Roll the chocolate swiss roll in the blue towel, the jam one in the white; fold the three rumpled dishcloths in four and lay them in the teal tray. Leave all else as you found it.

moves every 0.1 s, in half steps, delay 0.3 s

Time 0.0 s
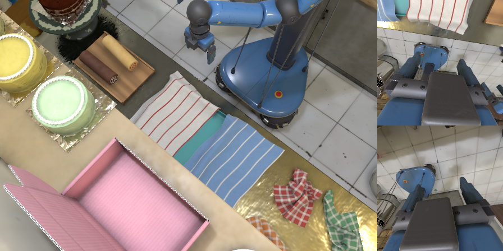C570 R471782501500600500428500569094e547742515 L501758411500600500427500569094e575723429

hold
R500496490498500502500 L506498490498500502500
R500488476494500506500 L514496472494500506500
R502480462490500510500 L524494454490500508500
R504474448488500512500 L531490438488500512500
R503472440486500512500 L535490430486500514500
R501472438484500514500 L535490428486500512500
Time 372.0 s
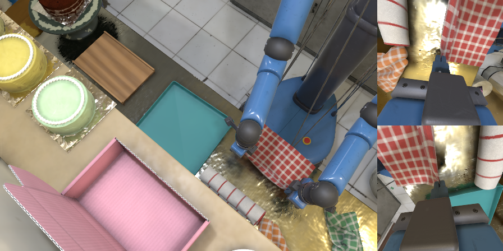C570 R536792325499600499431499427002e568736399 L576792286481597515569502572002e639740339

R474480474 L474480472496500502500
R480484480498500502500 L480484480498500502500
R488488486498500502500 L488488486498500502500
R494494492 L494494492
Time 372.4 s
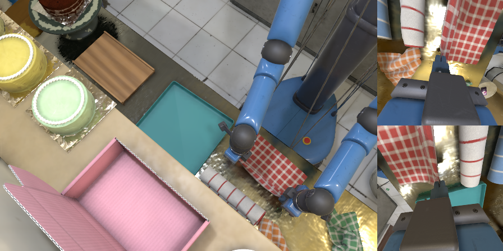C570 R530788318496600497432495427002e564732394 L570788279479597513569505572002e634736333

hold
hold
hold
R502508508500502502500 L502508506498502500500
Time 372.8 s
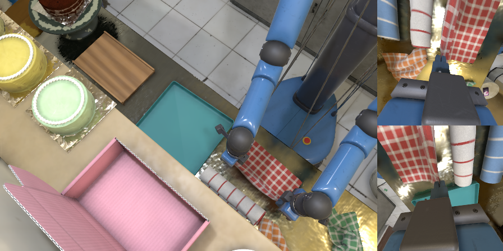C570 R527786315495600496432494427002e563729390 L567786276478597512569507572002e632734330

R504516514498504502500 L502518510498504502500
R508522520498504502500 L504522516498504504500
R510522522498504502500 L510522520496504504500
R516520526496504504500 L516518522496504504500
R520514526496504504500 L520510522496502504500
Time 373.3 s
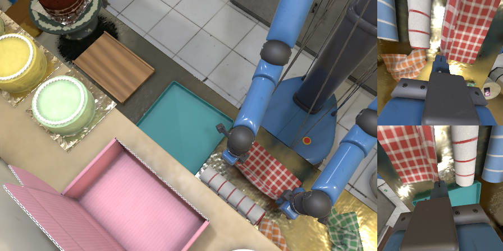C570 R527788316494600495431493428002e563730392 L567788277478597511570508571002e632735331

R524510526496502504500 L524506524496500504500
R526506526496500504500 L526506526496500504500
R526508526498500504500 L526508524
R524510526 L524512522
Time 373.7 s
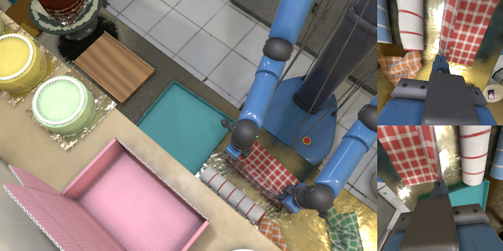C570 R531792321492599493429489431002e567736399 L570792282475596509571512569002e637739337

R522518524 L522520520502500496500
R520524522502500496500 L520526518
R520530520504500494500 L518530518504500496500
R518532518506500496500 L518530516506500494500
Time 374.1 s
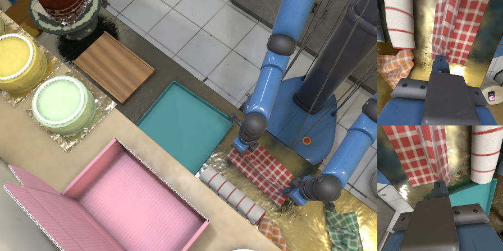C570 R536794327489599491429486431002e572740407 L576794287473596507571515569002e643743343

R516534516508500494500 L516532516506502492500
R514532514510500490500 L514532514508502490500
R512530512510500490500 L512530512508500490500
R510528510508500492500 L510526508508500492500
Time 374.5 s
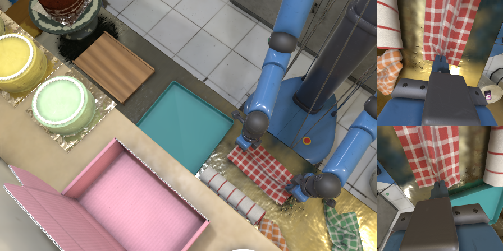C570 R541800331492599493429490430002e574742410 L580800291476597511571510569002e645744346

R508522508506500494500 L508522506506500494500
R506516506504500496500 L506514504504500496500
R502508504 L502506502
R500502502502500498500 L502502500500500498500
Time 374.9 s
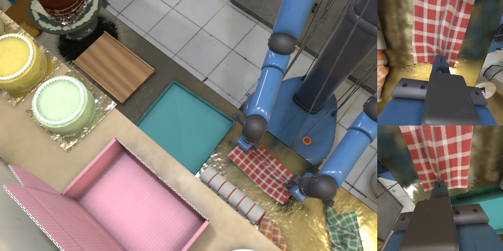C570 R544807334499600500429499430002e573741408 L582807294483597517572501569002e644744345

hold
hold
L500498500
hold
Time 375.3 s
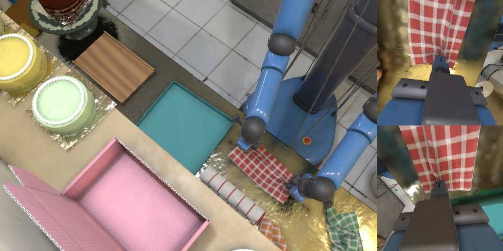C570 R544809335501600502429502430002e572741407 L583809294485597518572498569002e644743344

hold
hold
R500502502 L500504500
R500508502 L500510500
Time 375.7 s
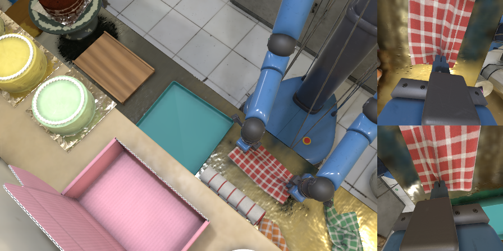C570 R544809335502600502429503430002e572741407 L583809294485597518572498569002e643743344

R500508500 L500510500
R500504500500500500523 L500506500500500500523
R500502500
L500502502
hold
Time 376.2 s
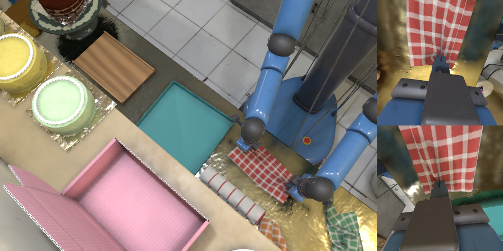C570 R544811335502600502429503430002e572740407 L583810294485597518572498569002e643743344

hold
hold
R500498500 L500498500
hold
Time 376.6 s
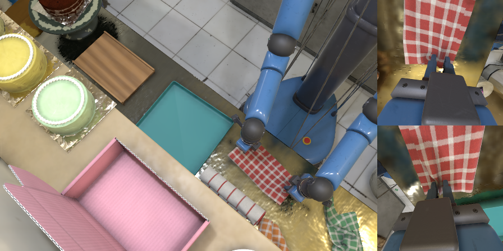C570 R544811335502600502429503430023e572740407 L583811294485597518572498569025e643743344

R500498500 L500500500
L500502500
L500504500
L500504500
L500504502
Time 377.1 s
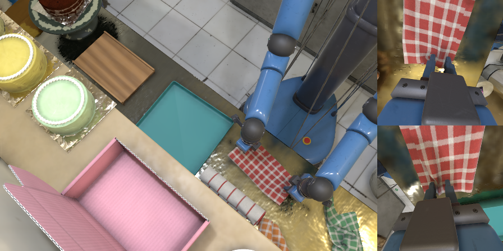C570 R544811335502600502429503430025e572740407 L583811294485597518572498569025e643743344

hold
R500498500500500500529 L500504500502500500530
R500500500
hold
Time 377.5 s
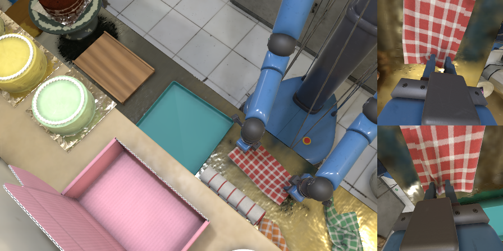C570 R544811335502600502429503430025e572740407 L583811294485597518572498569025e643743344

R500504498
R500506498
R500506500
R500504500
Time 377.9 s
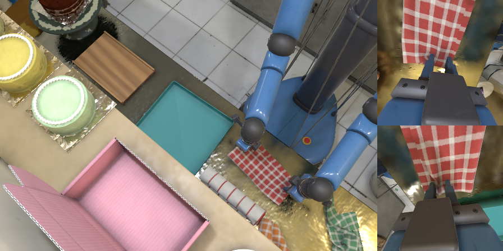C570 R544811335502600502429503430031e572741407 L583811294485597519572498569038e643743343

hold
R500504500500500500500
hold
hold
R500504502 L502504502
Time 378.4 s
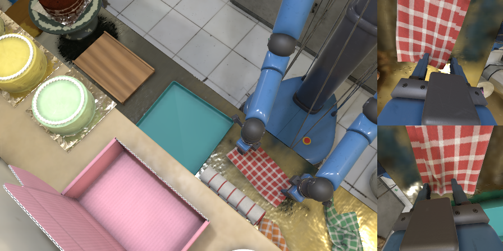C570 R545812335501600502429502430054e572740407 L583811294484597518572499569055e643743344

R504504506 L506504508
R508504510 L512504512
R514504516 L516504518
R518504518 L520504524
R518504520 L522504526
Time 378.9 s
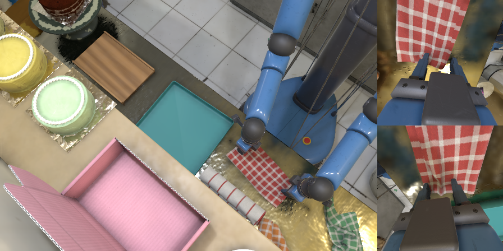C570 R545812335501600502429502430054e572741408 L583811295484597518572499569055e644743344

R518504520 L522504524
R516504518 L520504520
R514504514 L518504518
R510504512 L514504514
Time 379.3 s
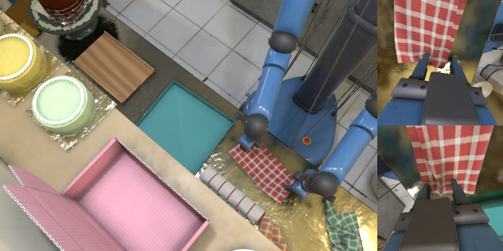C570 R548812338501600502429502430054e574743412 L587811299484597518572499569055e648745349

R508506510 L510504512
hold
hold
hold
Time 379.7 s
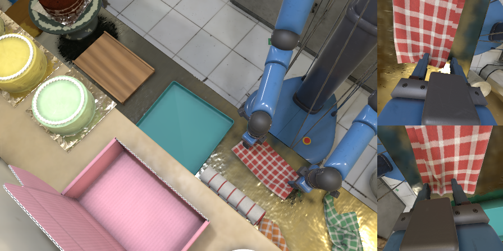C570 R550812341501600501429501430054e576744415 L591811302484597518572499569055e651746352

R502492502500496498500 L502496500494500494500
R502480502500492498500 L502490498488498488500
R500472500500486500500 L504482496482498484500
R500472500500480500500 L504476496478498482500
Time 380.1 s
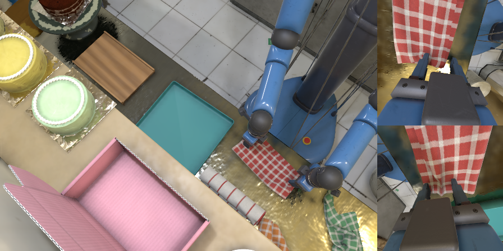C570 R551812341501600501429501430054e576744415 L591811303484597518572499569055e651747353

R500476496498476500500 L504478498480490488500
R498482492500474500490 L500482498486482496489
R498486488500472500500 L498486500494476504500
R498488484500470500500 L496488502498470510500
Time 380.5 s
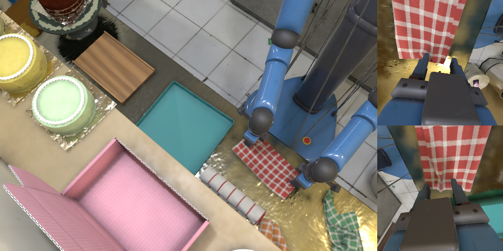C570 R551807341501600501436501423054e577744416 L592807302495600505571500570055e652747356

R498490482500470500500 L494490506500468512500
R496488480500472500500 L492490510500468512500
R496490478500472500500 L492490512498468510500
R496492478500472500500 L490490512498470510500
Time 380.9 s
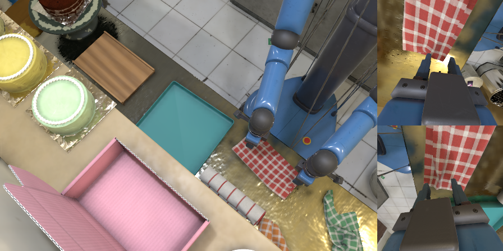C570 R550803339501600501454501411047e576744414 L592804302493600498557506582044e654748358

R496492474500472500500 L490492514498470512500
R498492474500472500500 L490492514500468512500
R498492472500472500500 L488492514500468510500
R498494474500472500500 L488494516498470510500
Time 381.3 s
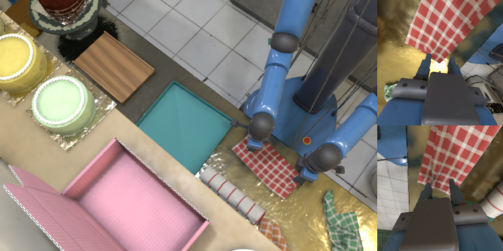C570 R549801334500600501475501403044e575742409 L590802304486599494535511593044e657748362

R498496474500472500500 L488494516498470512500
R500498474500472500500 L488494518500468512500
R502496474498472500500 L486494518500468512500
R504496474498472500500 L486496518498468512500
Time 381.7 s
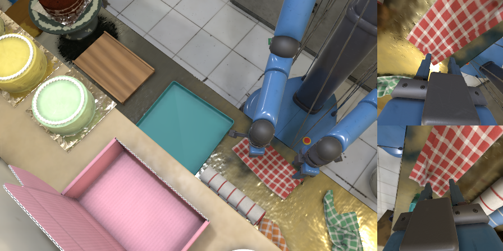C570 R549800328500600502496502400044e573739403 L587800308480597489511514598044e661748365

R506500476500472500500 L486498518498470510500
R506500476500472500500 L484498518500470512500
R508500476500472500500 L482500520504470514500
R510500476500470500500 L480502524506470514500
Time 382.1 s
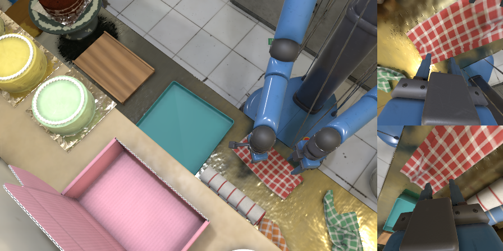C570 R549799322500600501518501402044e572736398 L584799312474595482485514598044e664749368

R514502474500470500500 L476502526504470516500
R514502472498472500500 L474504528504472516500
R514502476500476500500 L474504528504474514500
R514502478500478500500 L478504524504476512500
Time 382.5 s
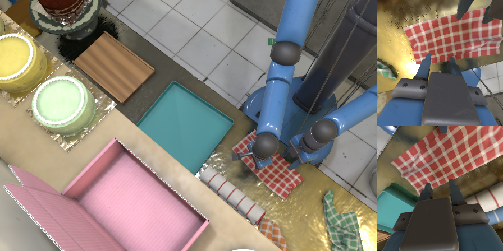C570 R551799317500600502540502408044e572733393 L580799316470593478462510592044e667748369

R512502482500482500500 L482502520504482510500
R508502488498488500500 L486502514502488506500
R504500494498494500500 L492500508502492504500
R502500498500498500500
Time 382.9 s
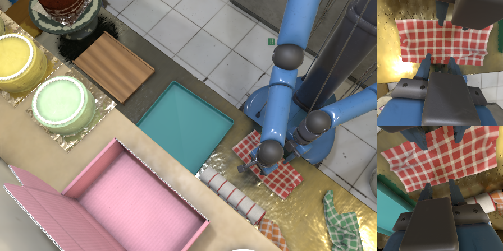C570 R554800311500600502557501418044e573729387 L575800322465590474443502582044e668748370

hold
hold
R500506500500498500500 L498508498
R500516498 L496516496500498500500
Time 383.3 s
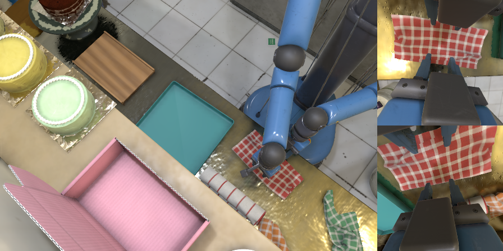C570 R555800310499600501562501421044e573728386 L573800324464589473438499578044e668748369

R498524496500496500500 L492522494500496500500
R500530496500496500500 L490524494498496500500
R500530494500496500500 L492526494500496500500
R500526494500496500500 L492524494500496500500
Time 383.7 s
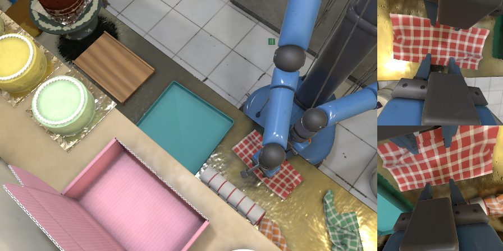C570 R555802309499600501562501422044e573727385 L573802323464589472437499578044e668748369

R500520496 L494518496
R500512498498498500500 L496512498500498500500
R500506500498498500497
R500502502500500500490
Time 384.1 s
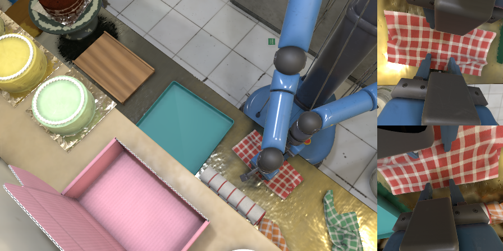C570 R555809308499600501565501424044e572724381 L571808322465589471435499576044e665749368

R500500500500500500490
R500500500500500500490 L500500500
R500500500500500500505
hold
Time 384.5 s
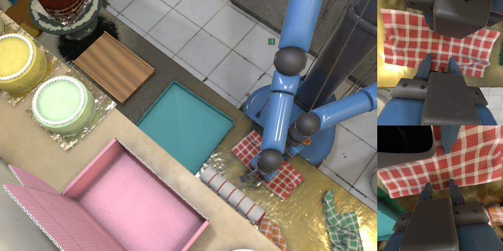C570 R555811308499600501566501424044e572723380 L570809322466589471434499575044e664749368

hold
hold
R500500500 L500500500
R500504500 L498502500
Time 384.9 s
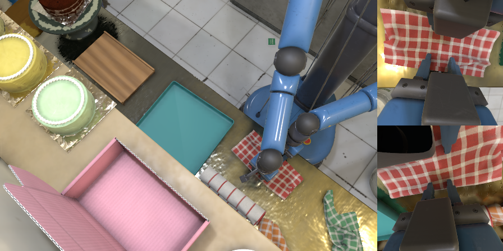C570 R555811308499600501566501425034e572723380 L570809322466589471434499575044e664749368

R500506500 L498504498
R500506500500500500490 L498506498500500500478
R500506500500500500490
R500508500500500500490 L498504500
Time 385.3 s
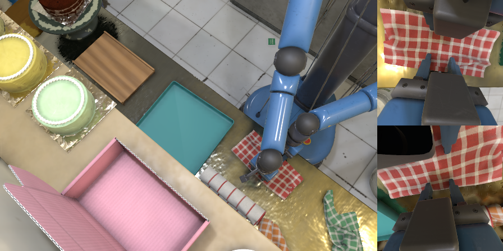C570 R555811308499600501566501425044e572722380 L570810322466589471434499575044e664749368

hold
R500506504502500500490 L500506498
R500508504502500500490
R500508504500500500497
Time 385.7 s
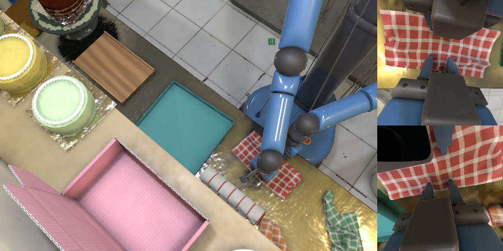C570 R555812307500600500566500425034e571721379 L569810321466589470434499575027e663749367

hold
L500508498
hold
hold
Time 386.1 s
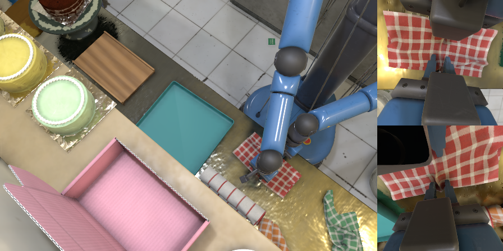C570 R555812308500600500566500425024e571721379 L569810321465589470434499575022e663749367

R500508504502500500500 L502506500
hold
L500508500
R500508502502500500490 L500508500500500500490
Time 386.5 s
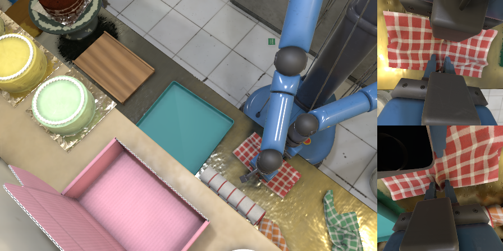C570 R555812308500600500566500425023e571722379 L569810321465589470434499575022e663749367

R500508502502500500490 L500508500500500500490
R500508504502500500494 L502508500502500498490
R500508504500500500494
hold
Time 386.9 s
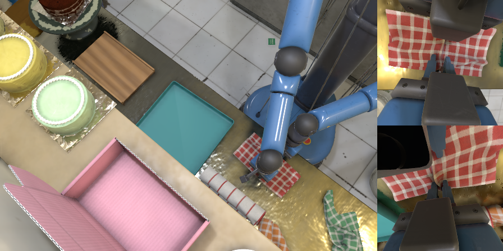C570 R555812308500600500566501425012e571721378 L569810321465589470434499575022e663749367

L502508500500500500494
L502508500500500500494
L502510500502500498494
L500510500502500498500
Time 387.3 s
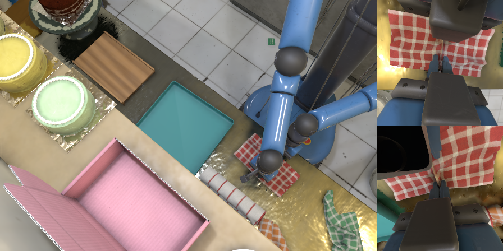C570 R555812308500600500566500425007e571722379 L569810321465589470434499575013e663749367

L502508500
R498510504
hold
L502510500
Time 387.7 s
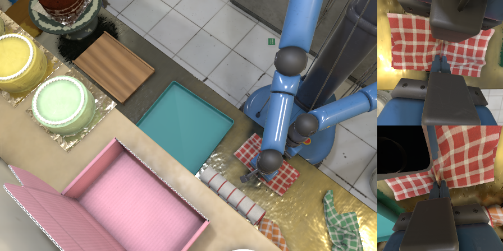C570 R555812308500600500566500425006e571721379 L569810321465589470434499575005e663749367

R500508504
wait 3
R498510502 L502508500
hold
hold
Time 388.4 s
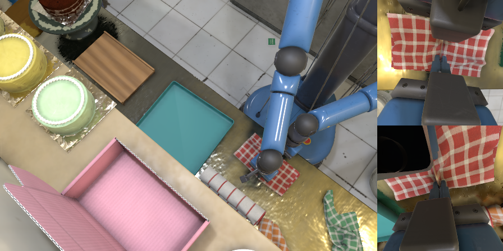C570 R555812308500600500566500425006e571722379 L569810321465589470434499575005e663749367

R500508504 L502510500
hold
hold
hold
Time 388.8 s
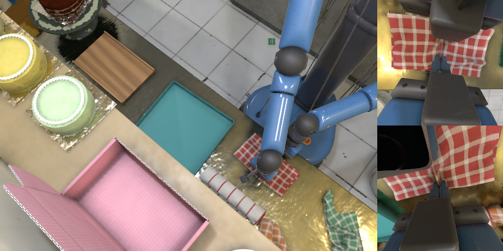C570 R555812308500600500566500425006e571721378 L569810321465589470434499575005e663749367

hold
hold
R498510504
L502508500
hold
hold
R500508504 L502510500
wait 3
R498510502
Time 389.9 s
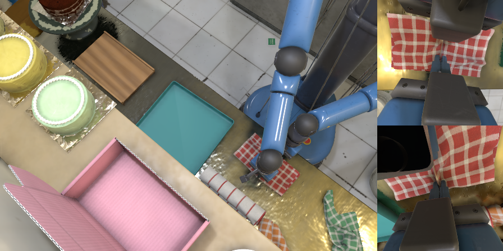C570 R555812308500600500566500425006e571722379 L569810321465589470434499575005e663749367

hold
hold
R500508504
hold
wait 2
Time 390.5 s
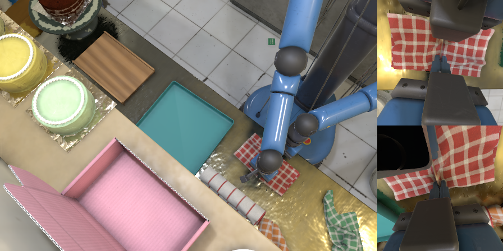C570 R555812308500600500566500425006e571721378 L569810321465589470434499575005e663749367

L502508500
R498510502
hold
L502510500
R500508504
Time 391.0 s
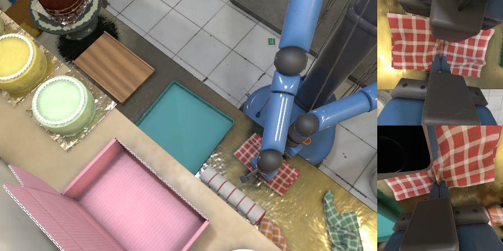C570 R555812308500600500566500425006e571722379 L569810321465589470434499575005e663749367

hold
hold
hold
R500510504
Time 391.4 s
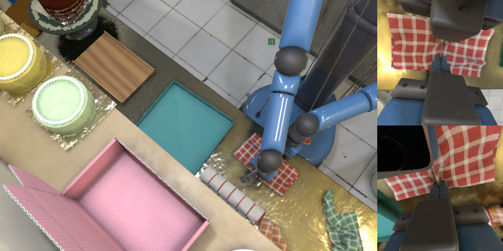C570 R555812308500600500566500425006e571721379 L569810321465589470434499575005e663749367

hold
hold
R498508504502500500500
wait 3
R498500504 L502500498
R498492504 L504492498
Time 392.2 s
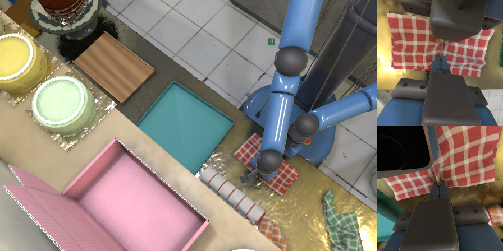C570 R555812308500600500566501425006e571721379 L569810321465589470434499575005e663749367

R498480502 L502480498500500498500
R498470502 L502468500
R500466504500500500495 L502464500
R500464502 L502466500
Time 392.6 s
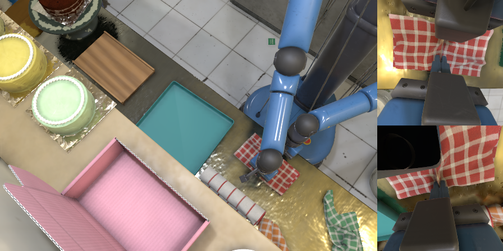C570 R555810308500600501566501425004e572723380 L569809321466589471434499575005e663749367

R500468502 L502468500500502500500
R498472500500502500500 L500472500
R498478500 L500480500
R500484500 L500486500
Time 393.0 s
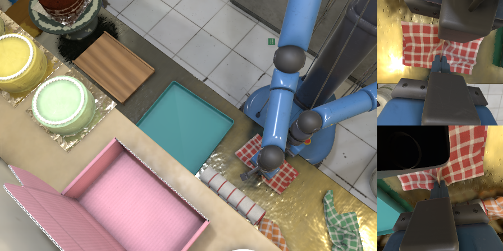C570 R555803308500600501566501425003e572726384 L570801321466589470434500575005e664749367

L500492500
hold
hold
hold
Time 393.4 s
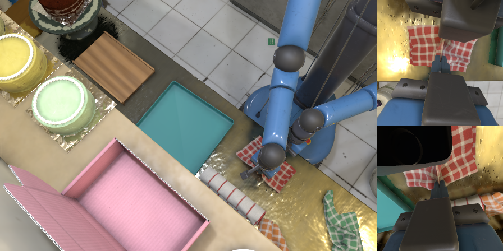C570 R554798308500600501565501424002e572727385 L570797321466589471435500576005e664749368

R498488502500506500500 L500488500500508500500
R496476504498514500500 L502476498498514498500
R494466506498520498500 L502468496498518498500
R492462510498522498500 L500462496498522498500
R490462510498524498500 L500460496498524498500
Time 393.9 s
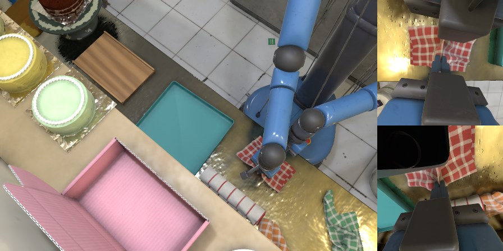C570 R554797308500600501564501423002e573727385 L570796321465589472437500577005e664749368

R490466512498526498500 L498464498498526498500
R488466512498526498500 L496468498496526498500
R488470512496524498500 L496472496496524498500
R488474512496524498500 L494474498496524498500
